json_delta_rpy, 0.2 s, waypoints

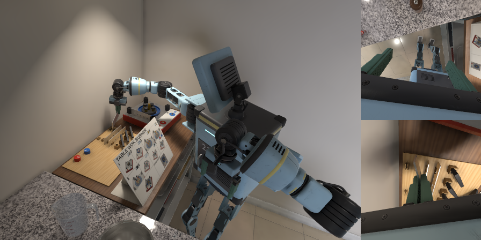R 230 -784 1045, 5 -4 -100, -76 65 -6, 3. L 326 166 1287, 0 0 -100, 0 -100 0, 110. Base. Camera 762 402 1825, -59 -60 -54, -76 65 10

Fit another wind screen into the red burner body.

{"right": {"position": {"x": -33.6, "y": -0.3, "z": 16.9}, "rotation": {"roll": 0.6, "pitch": 0.8, "yaw": 19.1}, "grip": 0.00}, "left": {"position": {"x": 0.4, "y": 0.0, "z": -0.4}}, "base": {"forward": 0.2, "left": 0.1, "turn_left": 0.0}}
